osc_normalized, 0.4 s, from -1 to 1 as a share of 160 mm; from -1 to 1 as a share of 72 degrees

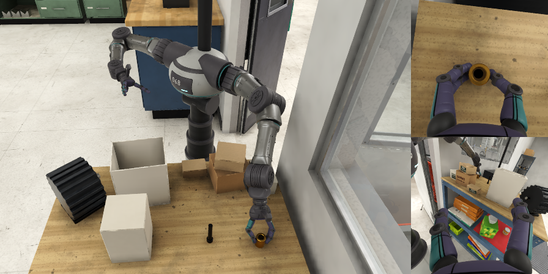R 245 -107 1006, 22 97 -11, 93 -17 33, 83, tips 0 -50 96, 8 49 97, -8 49 97. L 390 549 884, 39 40 -83, 71 -70 0, 20, tips 0 16 96, 8 -15 97, -8 -17 97. Camera 825 707 1607, -59 -48 -65, -64 76 2

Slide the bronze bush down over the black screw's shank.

[0.000, 0.000, 0.000, 0.000, 0.000, 0.000, -1.00, 0.000, 0.000, 0.000, 0.000, 0.000, 0.000, 0.000, 0.000, 0.000, 0.057, -0.077, 0.206, -0.002, 0.003, -0.052, 0.89, 0.000, -0.030, -0.014, 0.000, 0.030, -0.011, 0.000, 0.030, -0.011]
